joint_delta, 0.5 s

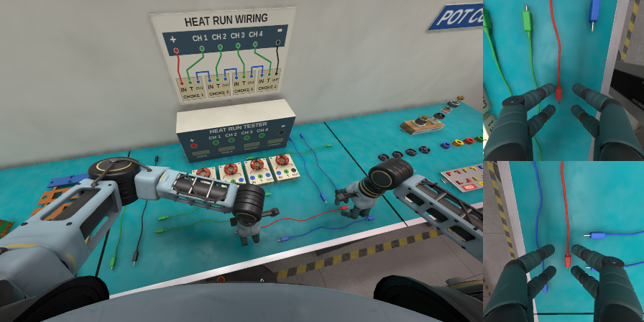R joints -18 69 1 119 64 -84 15, 350 -381 62, 0 0 -100, 98 21 0, 23, tips 19 -20 131, 19 19 131, -19 19 131, -19 -19 131. L joints 65 16 -98 117 62 -88 115, 272 -19 63, 0 0 -100, -98 -21 0, 24, tips 19 20 131, 19 -20 131, -19 -20 131, -19 20 131. Torso joints 739. Base. Head 0 53. Camera 128 -2 631, 60 0 -80, 0 -100 0

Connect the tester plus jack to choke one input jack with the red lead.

R555473433455472513481499t500500500i500500500m500500500r500500500 L485493485456481527476499i500500500m500500500r500500500 E500500
